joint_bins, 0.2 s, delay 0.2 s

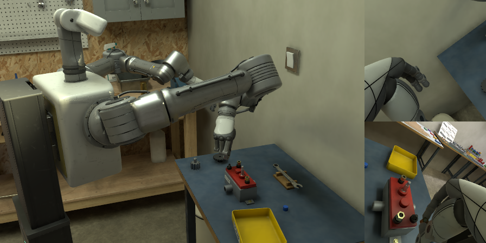R joints 98 39 -109 86 -59 99 18, 504 -151 97, -5 -5 -100, -79 -61 7, 0, tips 18 38 122, 19 62 123, 7 47 70, -11 45 61. L joints 73 61 -67 130 55 -74 70, 605 126 182, 0 0 -100, -95 31 0, 67, tips 12 -9 134, 26 -92 136, 6 -93 136, -11 -44 71. Torso joints 705. Base. Camera -232 -1016 692, 50 78 -37, 83 -55 -4

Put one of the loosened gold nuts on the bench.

117 116 126 114 125 120 131 0 128 128 128 128 128 128 128 129 127 128 128 128 128 128 128 128 128 128 128 164 128 128 128 128 128 128 128 128 128 128 128 128 128 128 128 128
